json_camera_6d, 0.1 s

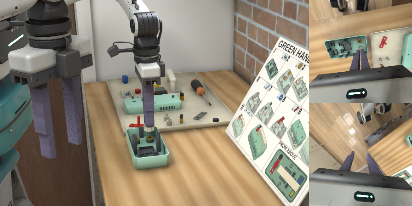R -151 65 787, 3 93 36, 57 -31 76, 49. L -15 46 1295, 3 93 36, -18 -35 92, 6. Base. Camera 574, -3 -93 -36
{"right": {"position": [-0.151, 0.065, 0.787], "rotation": [-0.819, -0.179, 0.546, 0.573, -0.311, 0.758], "gripper": 0.049}, "left": {"position": [-0.015, 0.046, 1.295], "rotation": [-0.983, 0.095, -0.158, -0.182, -0.345, 0.921], "gripper": 0.006}, "base": [0.000, 0.000, 0.000]}

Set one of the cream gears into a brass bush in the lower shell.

{"right": {"position": [-0.151, 0.066, 0.787], "rotation": [-0.819, -0.179, 0.546, 0.573, -0.311, 0.758], "gripper": 0.049}, "left": {"position": [-0.014, 0.050, 1.298], "rotation": [-0.983, 0.097, -0.156, -0.181, -0.345, 0.921], "gripper": 0.000}, "base": [0.000, 0.000, 0.000]}
